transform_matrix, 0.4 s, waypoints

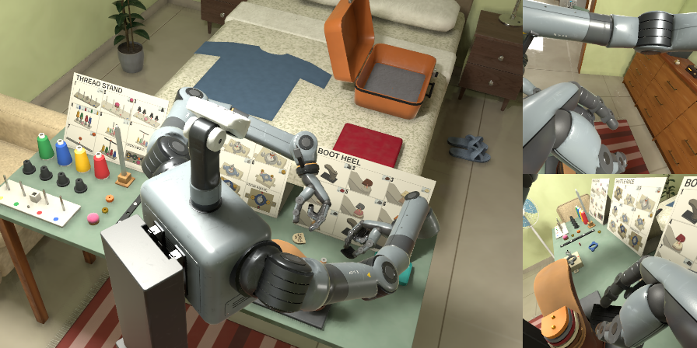R 523 -75 228, -79 5 -61, 17 97 -14, 9, tips 15 29 124, 25 64 126, 6 45 64, -14 43 57. L 375 0 373, -76 -25 -60, -43 88 17, 18, tips 17 -23 123, 26 -70 125, 6 -44 75, -13 -41 67. Base. Camera -402 -667 1498, 49 54 -69, 78 -63 6
right matrix: -0.592 0.169 -0.788 0.523 0.218 0.975 0.046 -0.075 0.776 -0.145 -0.614 0.228; gripper: 0.009; thumb: 0.015 0.029 0.124; index: 0.025 0.064 0.126; middle: 0.006 0.045 0.064; ring: -0.014 0.043 0.057
left matrix: -0.485 -0.432 -0.761 0.375 -0.391 0.885 -0.253 0.000 0.782 0.175 -0.598 0.373; gripper: 0.018; thumb: 0.017 -0.023 0.123; index: 0.026 -0.070 0.125; middle: 0.006 -0.044 0.075; ring: -0.013 -0.041 0.067
base: 0.000 0.000 0.000

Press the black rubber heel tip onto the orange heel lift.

right matrix: -0.691 -0.116 -0.714 0.499 0.017 0.984 -0.176 -0.052 0.723 -0.134 -0.678 0.246; gripper: 0.000; thumb: 0.017 0.036 0.122; index: 0.024 0.057 0.123; middle: 0.006 0.045 0.065; ring: -0.014 0.042 0.058
left matrix: -0.485 -0.432 -0.760 0.375 -0.391 0.885 -0.253 0.000 0.782 0.175 -0.598 0.373
